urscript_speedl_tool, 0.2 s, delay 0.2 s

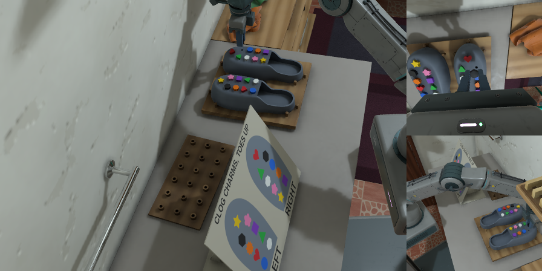R 33 1137 1336, 0 100 0, 30 0 95, 18. Base. Camera 1272, -6 77 63, 100 8 0

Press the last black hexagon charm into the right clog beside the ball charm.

speedl(in_tool([-0.001, 0.003, 0.002, 0.00, 0.00, -0.02]), a=5)
rq_move(219)
set_base([0.000, 0.000, 0.00])
